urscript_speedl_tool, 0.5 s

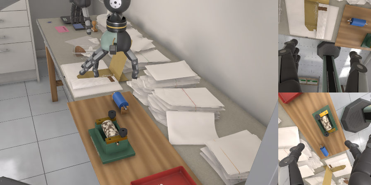R -50 431 800, 0 100 -2, -100 0 -4, 105, tips 0 -63 146, 23 103 129, 0 60 147, -23 103 129. L -217 406 1177, 0 100 0, 48 0 -88, 126, tips 0 76 145, 23 -74 147, 0 -74 147, -23 -74 147. Base. Camera 726, 3 53 85, 100 -6 0

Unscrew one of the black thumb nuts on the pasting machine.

speedl(in_tool([-0.045, 0.020, 0.154, 0.00, 0.00, 1.17]), a=5) # right
rq_move(107) # right
set_thumb([0.000, 0.019, -0.001]) # right
set_index([0.000, 0.000, 0.000]) # right
set_middle([0.000, -0.035, -0.002]) # right
set_ring([0.000, 0.000, 0.000]) # right
speedl(in_tool([0.000, 0.000, 0.000, 0.00, 0.00, 0.00]), a=5) # left
rq_move(0) # left
set_thumb([0.000, 0.000, 0.000]) # left
set_index([0.000, 0.000, 0.000]) # left
set_middle([0.000, 0.000, 0.000]) # left
set_ring([0.000, 0.000, 0.000]) # left
set_base([0.000, 0.000, 0.000])
